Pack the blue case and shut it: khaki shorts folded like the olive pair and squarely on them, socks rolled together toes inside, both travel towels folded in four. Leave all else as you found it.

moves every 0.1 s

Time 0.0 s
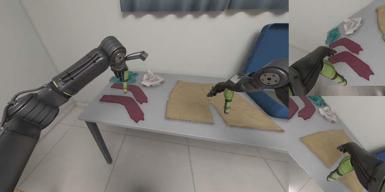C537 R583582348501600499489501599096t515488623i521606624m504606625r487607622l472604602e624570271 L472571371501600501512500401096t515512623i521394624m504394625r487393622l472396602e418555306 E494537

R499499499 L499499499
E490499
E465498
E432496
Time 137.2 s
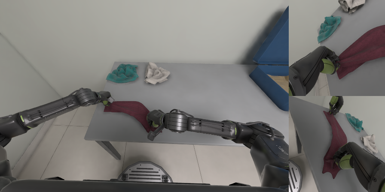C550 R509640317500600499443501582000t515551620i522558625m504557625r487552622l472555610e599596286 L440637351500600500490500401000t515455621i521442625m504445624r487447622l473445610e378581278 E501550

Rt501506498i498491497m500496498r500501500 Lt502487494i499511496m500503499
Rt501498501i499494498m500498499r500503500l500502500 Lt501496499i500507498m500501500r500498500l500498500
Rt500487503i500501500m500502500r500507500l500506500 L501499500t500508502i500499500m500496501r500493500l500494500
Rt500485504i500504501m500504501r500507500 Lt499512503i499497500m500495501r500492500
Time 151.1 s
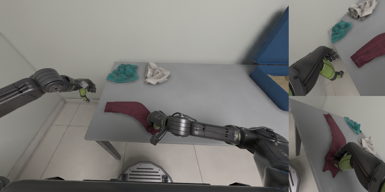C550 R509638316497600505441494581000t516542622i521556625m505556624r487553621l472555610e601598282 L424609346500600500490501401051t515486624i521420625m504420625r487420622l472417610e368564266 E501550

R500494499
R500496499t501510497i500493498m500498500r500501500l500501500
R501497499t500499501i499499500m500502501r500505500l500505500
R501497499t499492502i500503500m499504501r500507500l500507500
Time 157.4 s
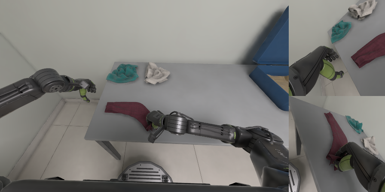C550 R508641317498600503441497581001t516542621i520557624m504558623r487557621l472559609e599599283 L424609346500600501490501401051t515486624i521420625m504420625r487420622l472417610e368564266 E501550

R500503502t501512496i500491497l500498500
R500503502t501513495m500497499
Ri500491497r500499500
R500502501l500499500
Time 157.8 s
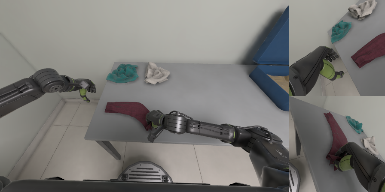C550 R507641318498600503441497581000t516542622i521557624m504557623r487555621l472557609e599599284 L424609346500600501490501401051t515486624i521420625m504420625r487420622l472417610e368564266 E501550

hold
R500503501i500490497r500499500
Rt501514495
Rm500497500l500499500
Rr500499500
Rt501515494i499490496
Ri499489496m500497499r500499500l500499500
hold
R501502499
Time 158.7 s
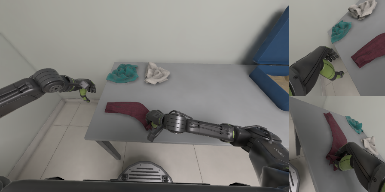C550 R507641318498600503441496581000t517541622i522556625m504556624r487553621l472555609e598599284 L424609346500600501490501401051t515486624i521420625m504420625r487420622l472417610e368564266 E501550

Rt501516494
Rr500499500
Rm501497499
Rm501496499l500499500
Ri499488496
R500501499
R501499499t500517493r500499500
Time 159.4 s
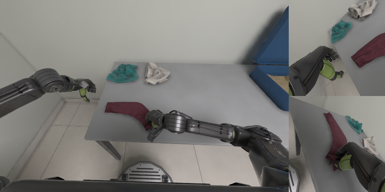C550 R507641318498600503441497581000t517541623i522556626m504555624r487552621l472554609e598599284 L424609346500600501490501401051t515486624i521420625m504420625r487420622l472417610e368564266 E501550

R501495498i498488495l501499500
R502491498i498487495m500496498
R504489498500499500500
R508489499500497499500t501517493
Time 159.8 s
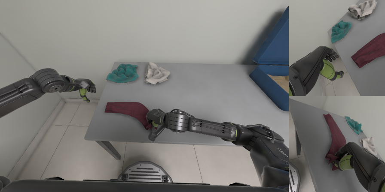C550 R508638317498600502440497580000t516542623i521557626m504555624r487551621l473553609e599598284 L424609346500600500490501401051t515486624i521420625m504420625r487420622l472417610e368564266 E501550

R511492501499496499500
R512496503499495499500
R513498504499495499500
R513498504499496500500
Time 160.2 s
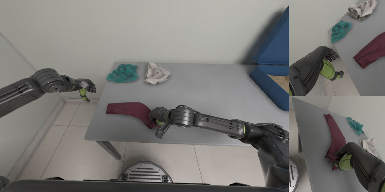C550 R513636319500600501435499576000t516542623i521557626m504555624r487551621l473553609e604593284 L424609346500600501490501401051t515486624i521420625m504420625r487420622l472417610e368564266 E501550

R512498504500497500500
R512498504500497500500
R512498504500497500500
R512499505500497500500
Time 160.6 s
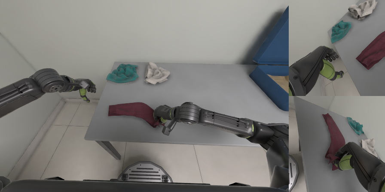C550 R518636321500600500432500573000t516542623i521557626m504555624r487551621l473553609e608590282 L424609346500600501490501401051t515486624i521420625m504420625r487420622l472417610e368564266 E501550

R511499504
R509499503499498499500
R506499501
hold
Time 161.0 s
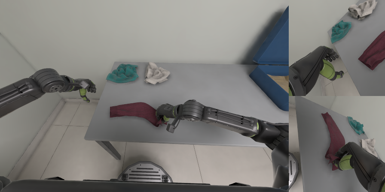C550 R521636323501600499430501571000t516542623i521557626m504555624r487551621l473553609e610587280 L424609346500600501490501401051t515486624i521420625m504420625r487420622l472417610e368564266 E501550

hold
R500499499
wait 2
R503499501501499500500
R507499503501498500500
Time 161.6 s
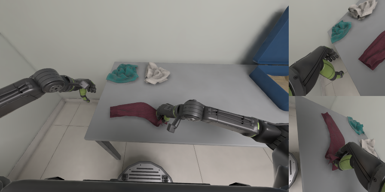C550 R522636323501600500429501571000t516542623i521557626m504555624r487551621l473553609e611587280 L424609346500600500490501401051t515486624i521420625m504420625r487420622l472417610e368564266 E501550

R510499506500497500500
R512499508500496501500
R514499509500495501500
R514499509500495500500
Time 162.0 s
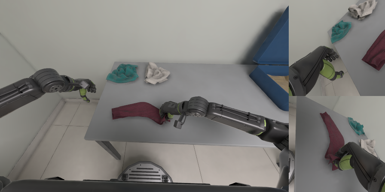C550 R527636327500600500425501566000t516542623i521557626m504555624r487551621l473553609e614584279 L424609346500600501490501401051t515486624i521420625m504420625r487420622l472417610e368564266 E501550

R513499508501495500500
R513499508501495500500
R513499509500495500500
R513499509500495500500
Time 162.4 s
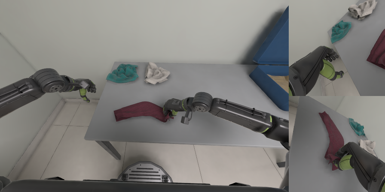C550 R533636331500600500420500560000t516542623i521557626m504555624r487551621l473553609e616580277 L424609346500600501490501401051t515486624i521420625m504420625r487420622l472417610e368564266 E501550

R513499508500495501500
R513499508501496501500
R513498509501496500500
R513499509500496500500
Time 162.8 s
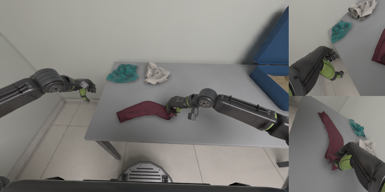C550 R538636335500600500416500555000t516542623i521557626m504555624r487551621l473553609e617578276 L424609346500600501490501401051t515486624i521420625m504420625r487420622l472417610e368564266 E501550

R513499509500496500500e502493501
R513499509500496500500
R513498509500496500500
R513499509500496500500
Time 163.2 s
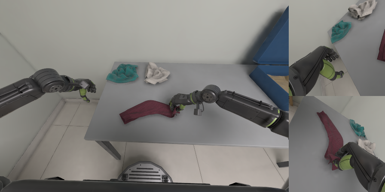C550 R544636339500600500413500549000t517542623i521557626m504555624r487551621l473553609e618576277 L424609346500600501490501401051t515486624i521420625m504420625r487420622l472417610e368564266 E501550

R513499509501497500500
R513499509501497500500
R513499509500497500500
R512499509500496500500
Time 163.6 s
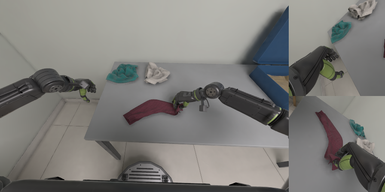C550 R548636343500600500411499546000t517542623i521557626m504555624r487551621l473553609e618576277 L424609346500600501490501401051t515486624i521420625m504420625r487420622l472417610e368564266 E501550

R510499507
R507499505500498500500
hold
R501499500
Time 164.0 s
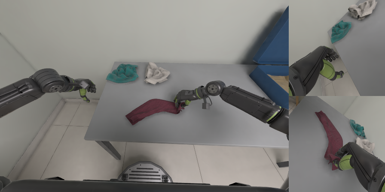C550 R552636346499600500410499543000t517542623i521557626m504555624r487551621l473553609e617576277 L424609346500600501490501401051t515486624i521420625m504420625r487420622l472417610e368564266 E501550

hold
hold
R499498499499499497500
R498496500498498494500
R497495500497497492500
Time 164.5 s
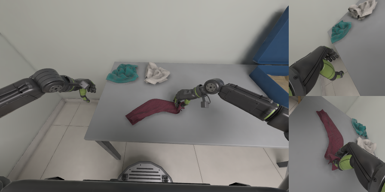C550 R551635346505600498409506541000t517542623i521557626m504555624r487551621l473553609e616575279 L424609346500600501490501401051t515486624i521420625m504420625r487420622l472417610e368564266 E501550

R497495500496496490500
R496495500496496489500
R495494501496496488500
R495495501496495488500
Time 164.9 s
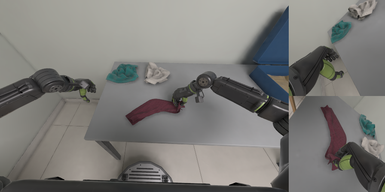C550 R550633346520598493409521535000t517542623i521557626m504555624r487551621l473553609e612573287 L424609346500600501490501401051t515486624i521420625m504420625r487420622l472417610e368564266 E501550

R495496501495496488500
R495497500496497488500
R494498500496497488500
R493499501496497488500
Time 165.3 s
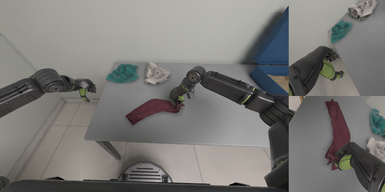C550 R548632347540591488413541528000t517542623i520557626m504555624r487551621l473553609e605572295 L424609346500600501490501401051t515486624i521420625m504420625r487420622l472417610e368564266 E501550

R492499501496498488500
R492499501497498488500e479493519
R492499501497498488500
R493499501496498488500
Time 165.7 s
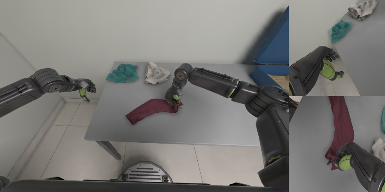C550 R545631347556582485422558523000t516542623i520557626m504555624r487551621l473553609e596569303 L424609346500600500490501401051t515486624i521420625m504420625r487420622l472417610e368564266 E501550

R492500501496499488500
R492501502497499488500
R491501502497499487500
R491503501496499487500
